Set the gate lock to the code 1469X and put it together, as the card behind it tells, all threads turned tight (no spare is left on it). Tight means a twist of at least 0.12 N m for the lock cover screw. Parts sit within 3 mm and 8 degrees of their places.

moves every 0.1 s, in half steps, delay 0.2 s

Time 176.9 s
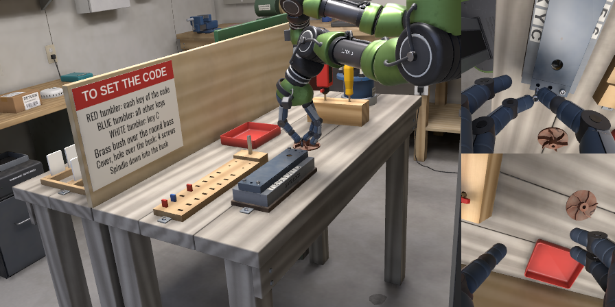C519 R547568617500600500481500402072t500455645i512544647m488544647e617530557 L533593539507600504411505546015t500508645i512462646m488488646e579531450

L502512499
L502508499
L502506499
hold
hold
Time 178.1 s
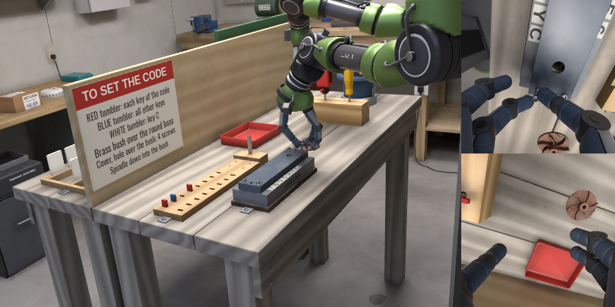C519 R547568617500600500481500402072t500455645i512544647m488544647e617530557 L533596539507600504411505546015t500508645i512462646m488488646e579531450

hold
hold
hold
hold
Lt500502499m500498499
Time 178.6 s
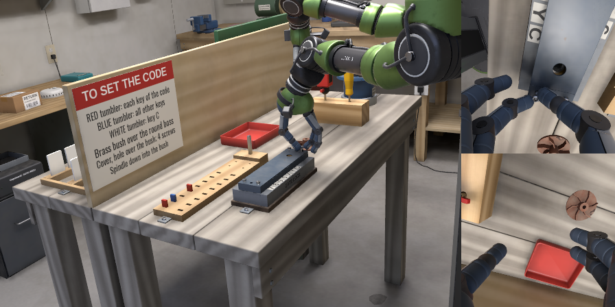C519 R547568617500600500481500402072t500455645i512544647m488544647e617530557 L533598539507600504411505546015t500508645i512462646m488488646e579531450

hold
hold
Lt500503500m500497500
Lt500505501m500496501
Lm500497501
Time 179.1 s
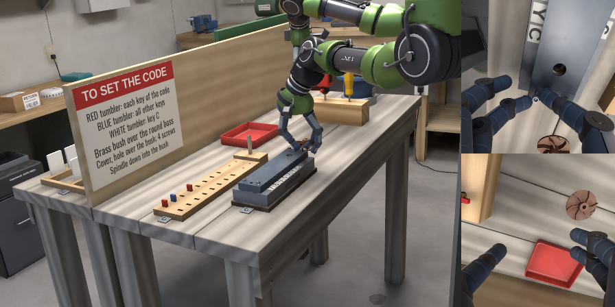C519 R547568617500600500481500402072t500455645i512544647m488544647e617530557 L533598539507600504411505546020t500511644i512462646m488486645e579531450

hold
Lt500501501
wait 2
R505482513500502500500t500503500i500498500m500497500 L501478497
R510464529501506502500t500514498i500489499m500489499 L499458494500498500500
R516434553501514502500t500505500i500496500m500496500 L494444473500484500500
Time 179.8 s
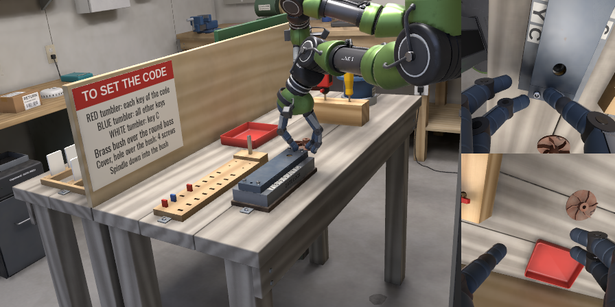C519 R547568617500600500481500402071t500455645i512544647m488544647e616530557 L533597539507600503411505546025t500514645i512462646m488484646e579531450

R527412572500520500500t500516498i500487499m500487499 L488448442498466501500
R540400587500528500500t500494501i500503501m500503501 L478460400498442501500
R556402595501534497500i500504500 L469474364497420502500
R577420599501544497500 L459480339494406501500
R593444599501550497500t500496500 L455482328494398501500
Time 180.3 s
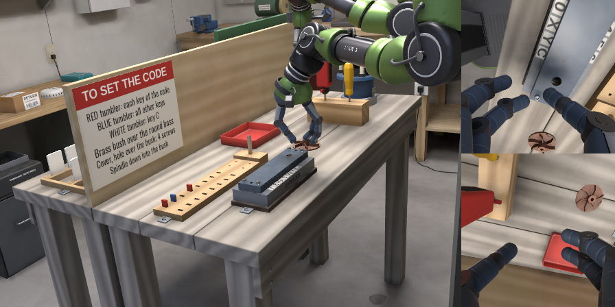C519 R552553630499600500468500405059t500462645i512538647m488537647e606531561 L530589527506600505403505523025t500514645i512462646m488484646e583530444

R594474589500548500500 L450480323491394500500
R583502570500540500500 L449478322490392499500
R559526543500526500500 L448478320487390498500
R533538522 L450480319485388497500
R516532507 L450482319483384498500
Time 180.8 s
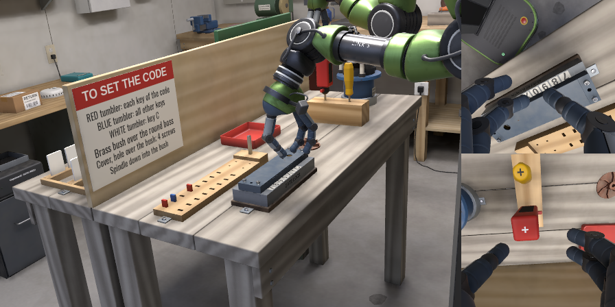C519 R568548646499600499443499418065t500458645i512541646m488540647e600531567 L519585494504600503411505455025t500514645i512462646m488484646e595527440

R505520502 L452484318483382498500
L460484316483384498500
L469482315486390499500
L484482314489398501500
L497484313494408506500
